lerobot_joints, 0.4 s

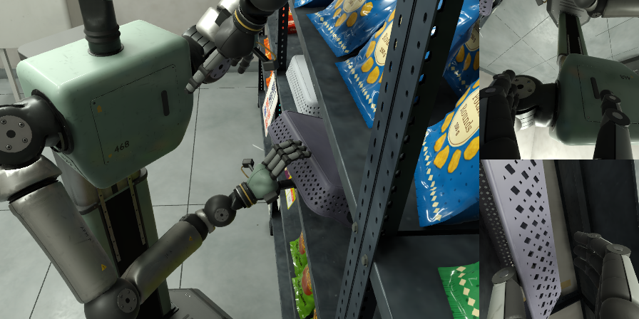R joints 42 4 -111 102 53 -3 30, 333 298 1082, 38 85 37, -16 -33 93, 41, tips 0 -27 143, 23 31 146, 0 31 146, -23 31 146. L joints -16 132 67 135 -55 91 -64, 186 163 1313, -54 -10 -84, 14 -99 3, 126, tips 0 76 145, 23 -74 147, 0 -74 147, -23 -74 147. Torso joints 779. Camera 821 -410 1760, -55 56 -62, 72 69 -2
{"right_j1.pos": 42.4, "right_j2.pos": 3.9, "right_j3.pos": -111.4, "right_j4.pos": 101.6, "right_j5.pos": 53.2, "right_j6.pos": -2.6, "right_j7.pos": 30.1, "right_grip.pos": 32, "right_thumb_x.pos": 0.0, "right_thumb_y.pos": -27.4, "right_thumb_z.pos": 142.7, "right_index_x.pos": 23.0, "right_index_y.pos": 30.9, "right_index_z.pos": 145.7, "right_middle_x.pos": 0.0, "right_middle_y.pos": 30.9, "right_middle_z.pos": 145.7, "right_ring_x.pos": -23.0, "right_ring_y.pos": 30.9, "right_ring_z.pos": 145.8, "left_j1.pos": -15.8, "left_j2.pos": 131.6, "left_j3.pos": 67.2, "left_j4.pos": 134.5, "left_j5.pos": -55.5, "left_j6.pos": 90.9, "left_j7.pos": -64.3, "left_grip.pos": 100, "left_thumb_x.pos": 0.0, "left_thumb_y.pos": 75.7, "left_thumb_z.pos": 144.9, "left_index_x.pos": 23.0, "left_index_y.pos": -74.1, "left_index_z.pos": 146.5, "left_middle_x.pos": 0.0, "left_middle_y.pos": -74.1, "left_middle_z.pos": 146.5, "left_ring_x.pos": -23.0, "left_ring_y.pos": -74.1, "left_ring_z.pos": 146.5, "t1.pos": 778.7}

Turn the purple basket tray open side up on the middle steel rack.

{"right_j1.pos": 41.7, "right_j2.pos": 6.0, "right_j3.pos": -111.5, "right_j4.pos": 104.8, "right_j5.pos": 54.9, "right_j6.pos": -3.4, "right_j7.pos": 26.9, "right_grip.pos": 23, "right_thumb_x.pos": 0.0, "right_thumb_y.pos": -19.2, "right_thumb_z.pos": 141.1, "right_index_x.pos": 23.0, "right_index_y.pos": 27.7, "right_index_z.pos": 145.5, "right_middle_x.pos": 0.0, "right_middle_y.pos": 27.7, "right_middle_z.pos": 145.5, "right_ring_x.pos": -23.0, "right_ring_y.pos": 27.7, "right_ring_z.pos": 145.5, "left_j1.pos": -15.7, "left_j2.pos": 131.6, "left_j3.pos": 67.1, "left_j4.pos": 134.5, "left_j5.pos": -55.5, "left_j6.pos": 90.9, "left_j7.pos": -64.3, "left_grip.pos": 100, "left_thumb_x.pos": 0.0, "left_thumb_y.pos": 75.7, "left_thumb_z.pos": 144.9, "left_index_x.pos": 23.0, "left_index_y.pos": -74.1, "left_index_z.pos": 146.5, "left_middle_x.pos": 0.0, "left_middle_y.pos": -74.1, "left_middle_z.pos": 146.5, "left_ring_x.pos": -23.0, "left_ring_y.pos": -74.1, "left_ring_z.pos": 146.5, "t1.pos": 778.6}
